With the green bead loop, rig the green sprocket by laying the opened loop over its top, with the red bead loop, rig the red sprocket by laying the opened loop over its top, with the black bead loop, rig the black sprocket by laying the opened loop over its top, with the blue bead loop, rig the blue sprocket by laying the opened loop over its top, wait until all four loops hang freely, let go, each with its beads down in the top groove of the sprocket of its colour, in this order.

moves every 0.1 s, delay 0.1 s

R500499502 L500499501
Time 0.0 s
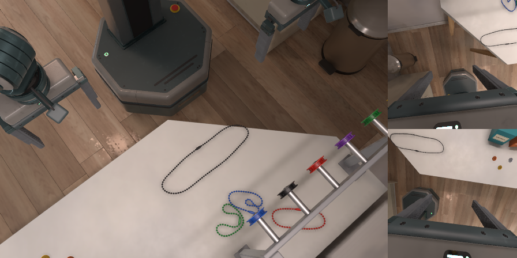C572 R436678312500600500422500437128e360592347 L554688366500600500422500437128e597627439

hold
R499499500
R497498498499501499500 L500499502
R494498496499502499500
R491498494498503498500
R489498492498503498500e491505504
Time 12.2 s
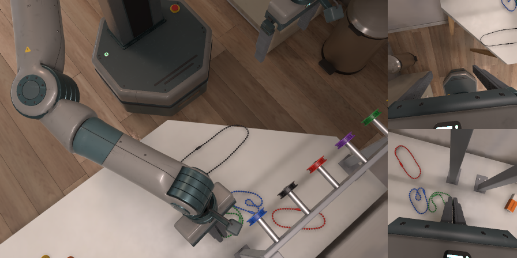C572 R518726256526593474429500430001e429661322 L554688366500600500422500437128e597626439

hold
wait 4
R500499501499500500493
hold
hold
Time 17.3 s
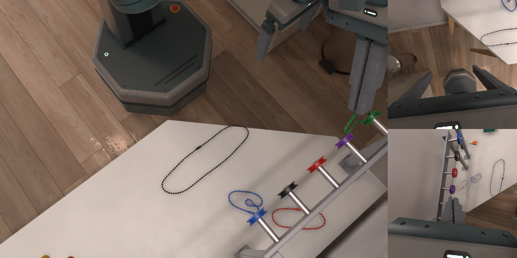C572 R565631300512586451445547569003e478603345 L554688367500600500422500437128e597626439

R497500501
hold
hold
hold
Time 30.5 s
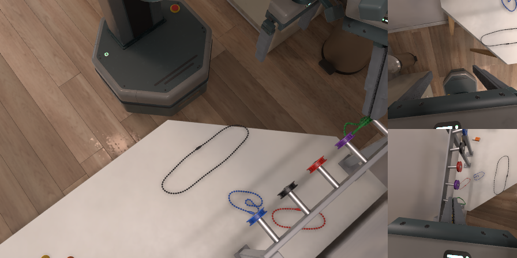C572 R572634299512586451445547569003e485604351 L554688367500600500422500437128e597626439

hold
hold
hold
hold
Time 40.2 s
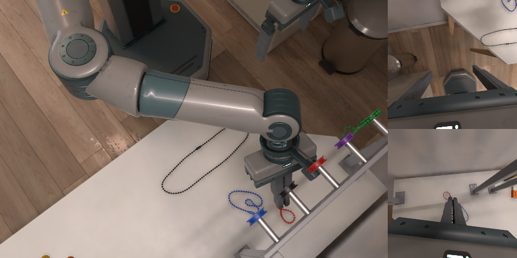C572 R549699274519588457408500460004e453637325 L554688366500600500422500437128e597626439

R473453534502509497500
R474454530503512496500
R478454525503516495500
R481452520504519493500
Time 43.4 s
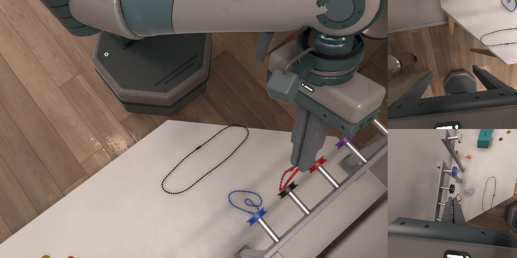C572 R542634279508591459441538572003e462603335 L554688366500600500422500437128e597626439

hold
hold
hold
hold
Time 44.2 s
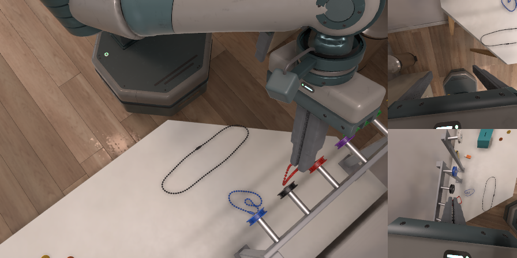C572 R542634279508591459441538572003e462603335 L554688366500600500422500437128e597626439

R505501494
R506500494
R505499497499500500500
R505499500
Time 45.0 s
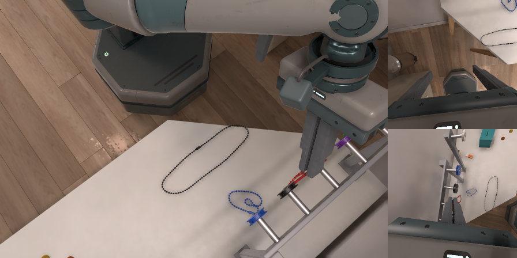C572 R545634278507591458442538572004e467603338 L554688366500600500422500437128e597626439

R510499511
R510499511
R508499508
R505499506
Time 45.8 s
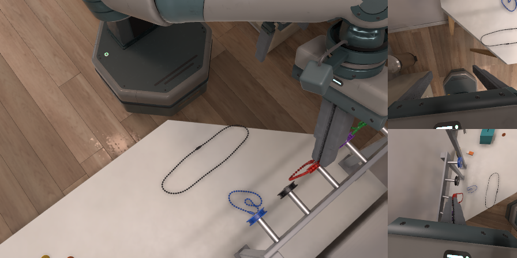C572 R550634281507590458442538572003e471602341 L554688366500600500422500437128e597626439

R492499496
R493499497
R494499498
R496499500
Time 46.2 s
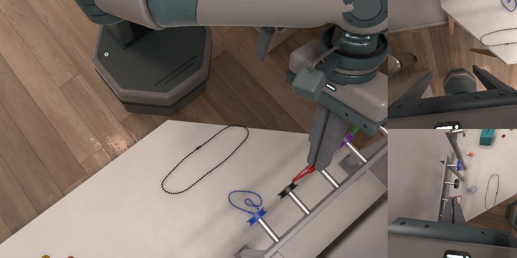C572 R548634280507590458442538572003e470602340 L554688366500600500422500437128e597626439

hold
hold
hold
hold
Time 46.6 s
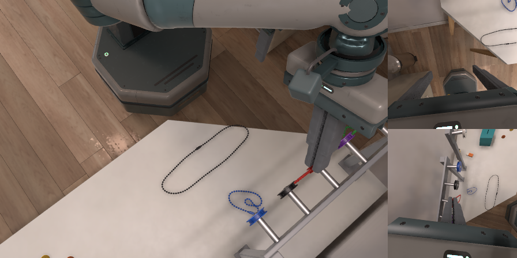C572 R548634279507590458442538572003e469602339 L554688366500600500422500437128e597626439

hold
hold
hold
hold
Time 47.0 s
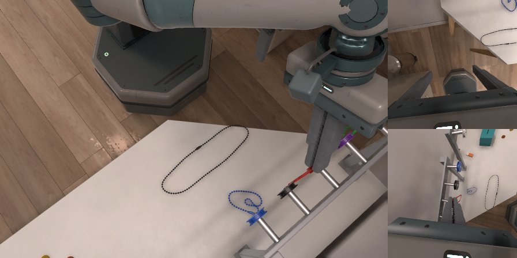C572 R548634279507591458442538572003e469602339 L554688366500600500422500437128e597626439

hold
hold
hold
hold
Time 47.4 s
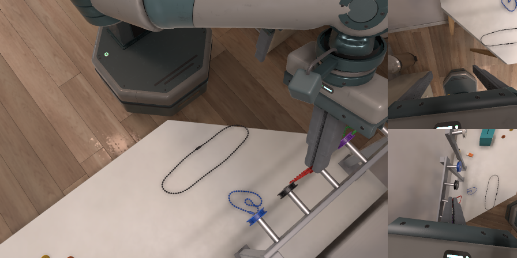C572 R548634279507591458442538572003e469602339 L554688366500600500422500437128e597626439

hold
hold
hold
hold
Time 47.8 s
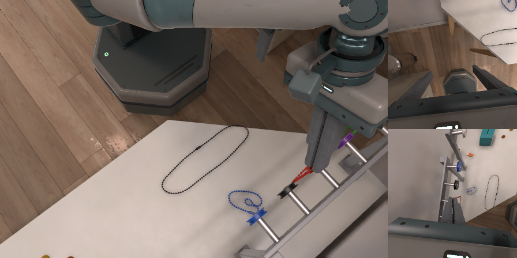C572 R548634279507590458442538572003e469602339 L554688366500600500422500437128e597626439

hold
hold
hold
hold
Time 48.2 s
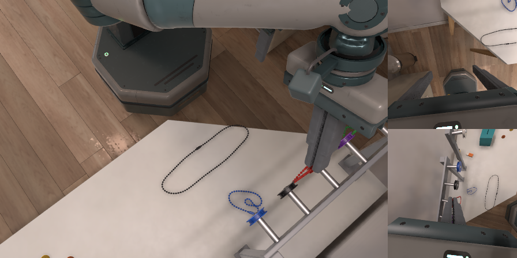C572 R548634279507590458442538572003e469602339 L554688366500600500422500437128e597626439

hold
hold
R498499501500500500514
hold
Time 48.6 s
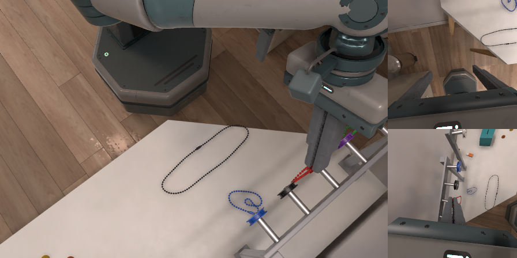C572 R548634279507590458442538572003e469602339 L554688366500600500422500437128e597626439

hold
hold
hold
hold
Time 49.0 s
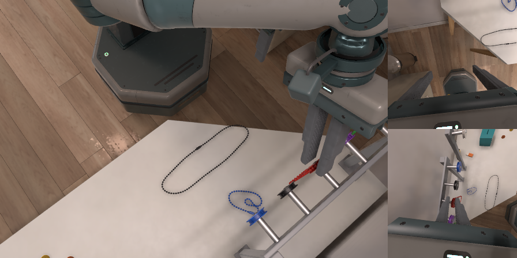C572 R547634279507591458442538572017e469602339 L554688366500600500422500437128e597626439

hold
hold
hold
hold
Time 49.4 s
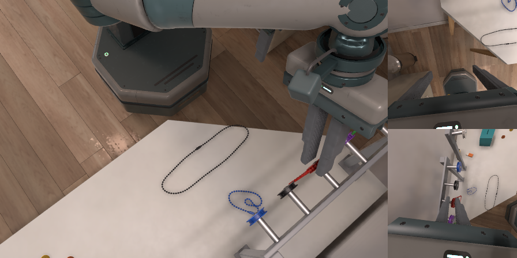C572 R547634279507591458442538572017e469602339 L554688366500600500422500437128e597626439

hold
hold
hold
hold
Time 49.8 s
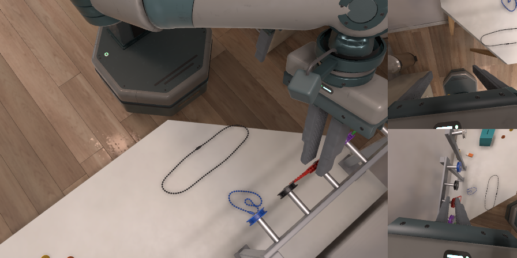C572 R547634279507591458442538572017e469602339 L554688366500600500422500437128e597626439

hold
R495498506501500500500
R491497512501500501500
R484499519502500502500
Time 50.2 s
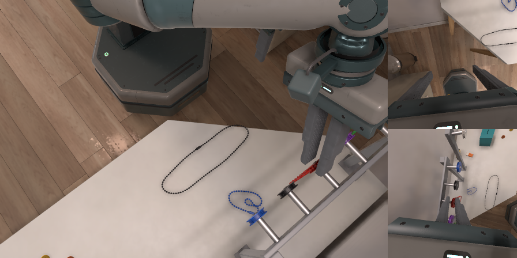C572 R547634279507591458442538572017e469602339 L554688366500600500422500437128e597626439

R478504523503501503500
R473516525504501504500
R470530523505501504500
R470546519505501505500e472520480
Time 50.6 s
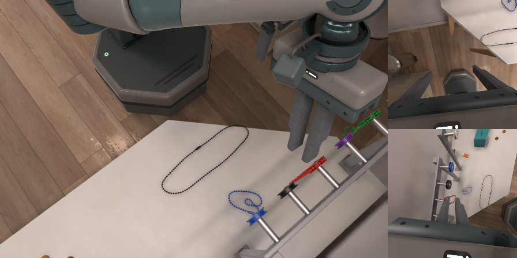C572 R542635285505592460441535573017e462603335 L554688367500600500422500437128e597626439

R471557514505501505500
R472564511506501506500
R473568509506501506500
R474568509506501505500
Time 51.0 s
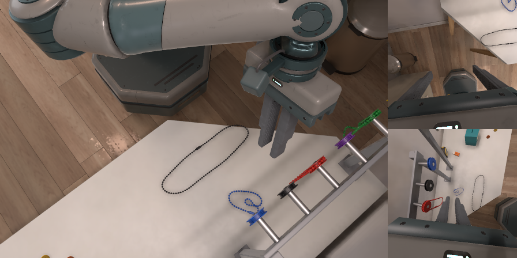C572 R533651290500593464440528575017e452610329 L554688366500600500422500437128e597626439

R474568509506501505500
R474567509506501505500
R474567509506501505500
R474568508505501505500
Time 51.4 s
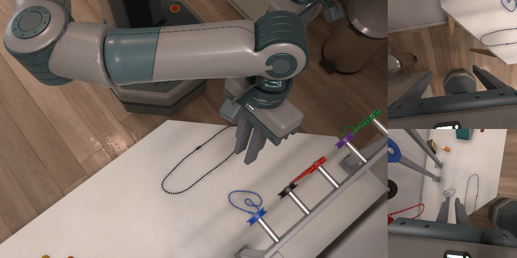C572 R525672292494595470440520577017e446621324 L554688366500600500422500437128e597626439

R474568508505500505500
R475567508505501505500
R476565507506501505500
R479563505505501505500
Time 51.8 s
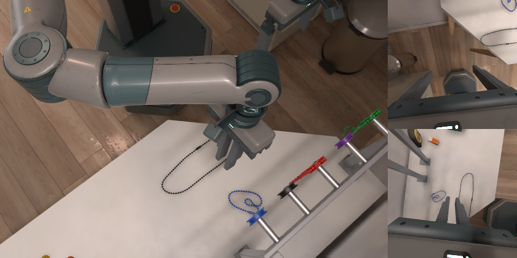C572 R517694294489596475439513578017e440633322 L554688366500600500422500437128e597626439

R482559503505501505500
R487553501505500505500
R490545499504500505500
R494534499503500503500
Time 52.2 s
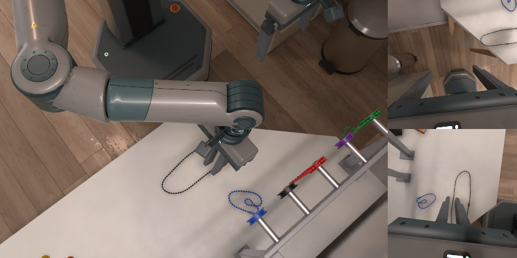C572 R512711295484597480440506580017e439642321 L554688366500600500422500437128e597626439

R496523499502500502500
R498512500
hold
hold
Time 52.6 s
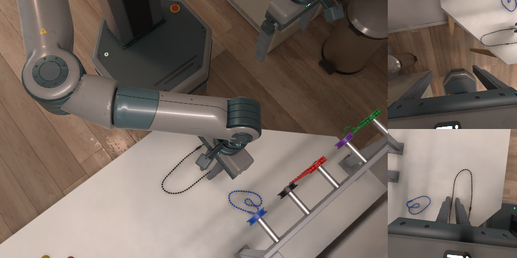C572 R510722294480597484440500580017e440647322 L554688366500600500422500437128e597626439

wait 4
R500498501
hold
hold
R500500500
R499502499
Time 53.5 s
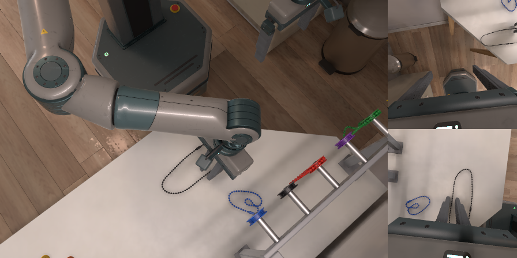C572 R510723294480597484439500580017e440647322 L554688366500600500422500437128e597626439

R497504498
R496505498
R495505498
R496505498
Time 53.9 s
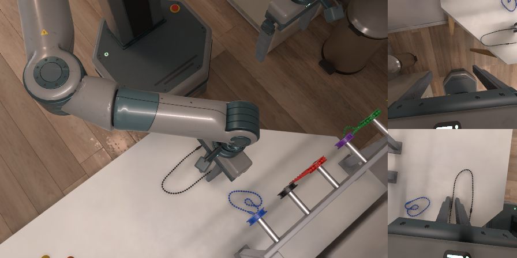C572 R509724294480597484439500580017e440648322 L554688366500600500422500437128e597626439

R496505498
R497505499
R498505500
R499505501
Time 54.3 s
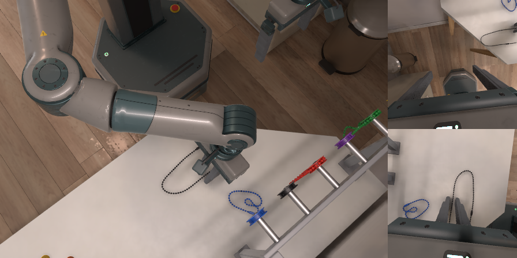C572 R508726293480597484439500580017e439649322 L554688366500600500422500437128e597626439

R500505501
R500504501
R500499501
hold
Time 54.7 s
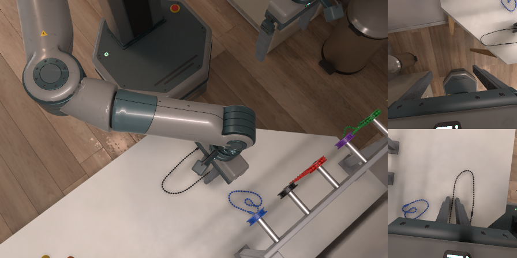C572 R508727293480597484440500580018e439649322 L554688367500600500422500437128e597626439

hold
hold
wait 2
R500499501500500500489
hold
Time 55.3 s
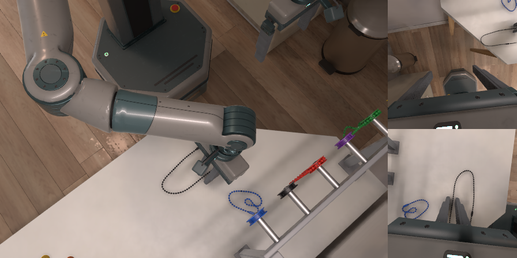C572 R508727293480597484439500580018e439649322 L554688366500600500422500437128e597626439

hold
hold
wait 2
R499496503
R499492504499501500500
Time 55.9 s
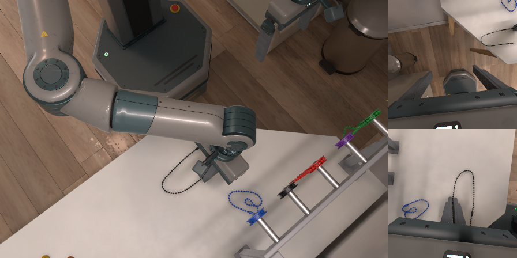C572 R508727293480597485439500580004e439649322 L554688366500600500422500437128e597626439

R498486506499500499500
R497480507498500499500
R496472510498500498500
R495465512498500498500
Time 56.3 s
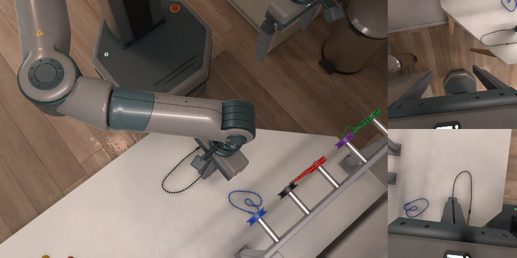C572 R508723294480597483440502580004e438648321 L554688366500600500422500437128e597626439

R494457515498500498500
R493451517497500497500
R492443519497500497500
R491438520496500496500
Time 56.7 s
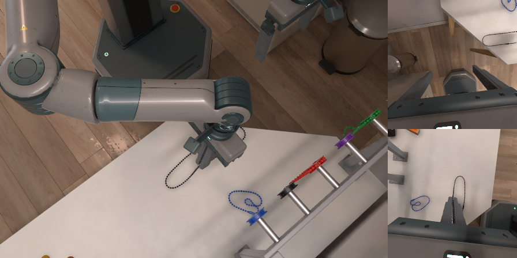C572 R506710298483597480440506580004e433642320 L554688366500600500422500437128e597626439

R492433521496499496500e487460499
R493430520496499496500e488453501
R493429518496499496500e489447503
R494428515497500496500e490445506
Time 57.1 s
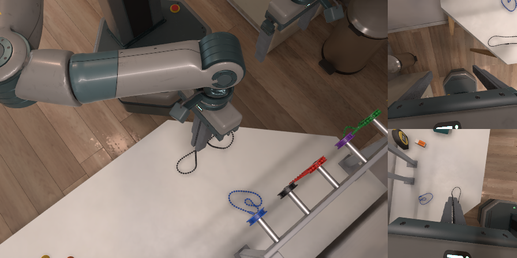C572 R504689304488596476439512578004e427631319 L554688366500600500422500437128e597626439

R496428511497500496500e492443509
R499429507496500496500e494443512
R503432499496500496500
R508435492496500496500
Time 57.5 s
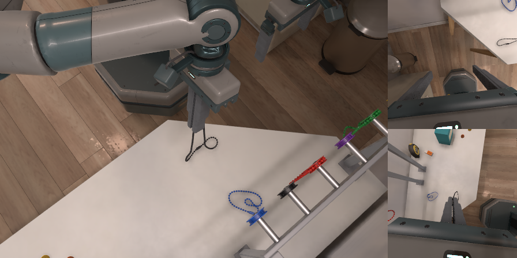C572 R503668307493596472440519578004e423613322 L554688366500600500422500437128e597626439

R513440484496499496500
R517444477496499496500
R521450470495499496500
R526456464495500496500
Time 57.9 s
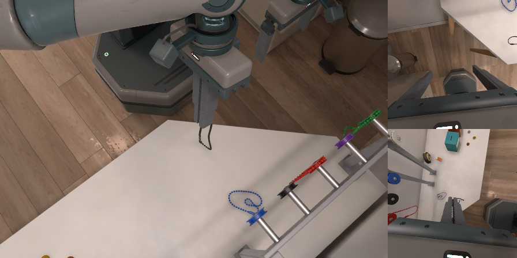C572 R507649302497595468440524576004e425602325 L554688366500600500422500437128e597626439

R530464458495500496500
R533470454495500496500
R534477453495499496500
R533482455495499496500
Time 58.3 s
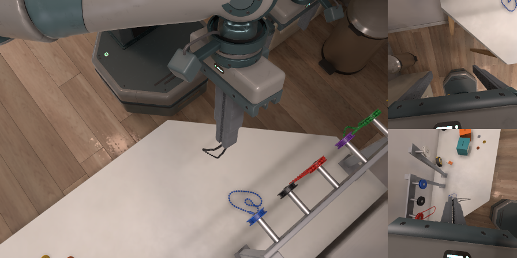C572 R516638288501593464441529575004e433598328 L554688366500600500422500437128e597626439

R529487460495499496500
R525490465495500497500
R521493472496500497500
R517496478
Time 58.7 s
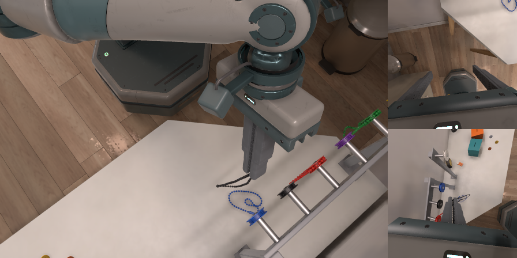C572 R525634276504592461442534574004e445597331 L554688366500600500422500437128e597626439

R513498484497499498500
R509499489
R505499494
hold
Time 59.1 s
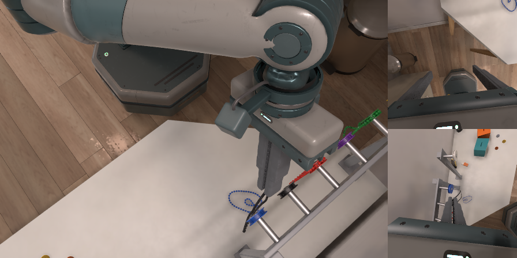C572 R529634270506591459442537573004e451598333 L554688366500600500422500437128e597626439

hold
hold
hold
hold
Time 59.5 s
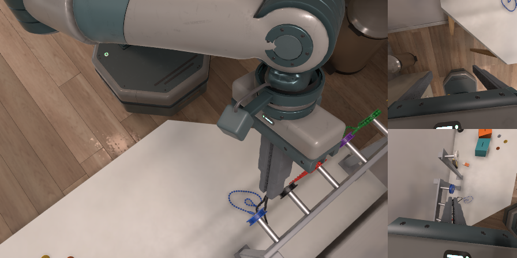C572 R530634270506591458442537572004e452598333 L554688366500600500422500437128e597626439

hold
hold
hold
hold
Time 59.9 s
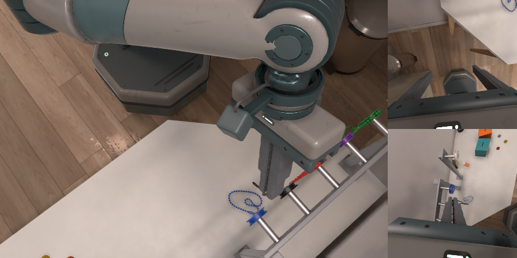C572 R530634270506591458442537572004e452598333 L554688366500600500422500437128e597626439

hold
hold
hold
hold
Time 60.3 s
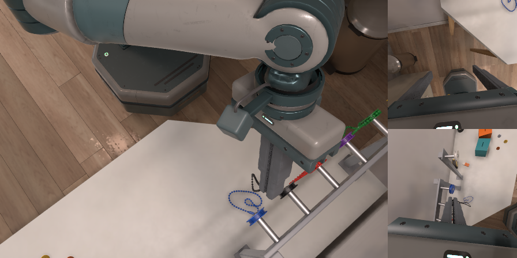C572 R530634270506591458442537572004e452598333 L554688366500600500422500437128e597626439

hold
hold
hold
hold
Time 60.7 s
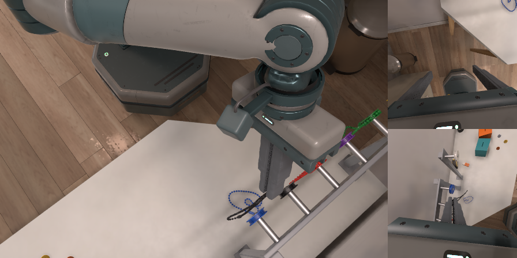C572 R530634270506591458442537572004e452598333 L554688366500600500422500437128e597626439

hold
hold
hold
hold
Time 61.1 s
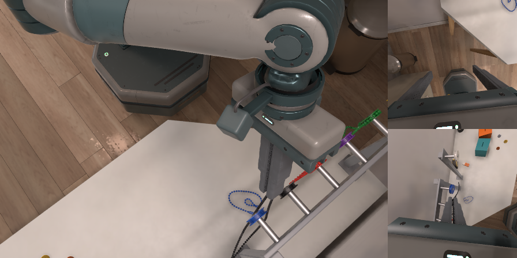C572 R530634270506591458442537572004e452598333 L554688366500600500422500437128e597626439

hold
hold
hold
hold
